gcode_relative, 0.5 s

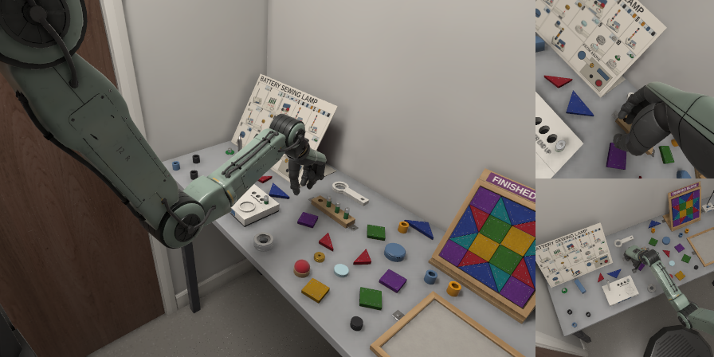R 686 -14 97, -1 1 -100, 100 -1 -1, 32, tips 20 31 148, 31 81 150, 8 82 150, -13 49 79. Base. Camera -83 -489 704, 66 52 -54, 63 -78 2

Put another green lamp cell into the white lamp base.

G91 G1 X52.8 Y-61.6 Z-11.1 A0.2 B0.1 C-6.0 S32.1
